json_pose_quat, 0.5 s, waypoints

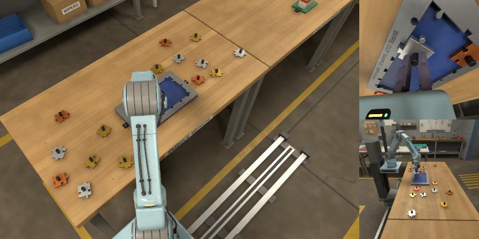R 473 -326 49, -1 0 -100, 67 74 0, 13. Base. Camera -115 69 1060, 39 -38 -84, -69 -72 1
{"arm": {"position": [0.473, -0.326, 0.049], "rotation": [0.004, -0.362, -0.932, -0.001], "gripper": 0.013}, "base": [0.000, 0.000, 0.000]}

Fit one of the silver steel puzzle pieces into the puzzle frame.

{"arm": {"position": [0.473, -0.326, 0.038], "gripper": 0.000}}
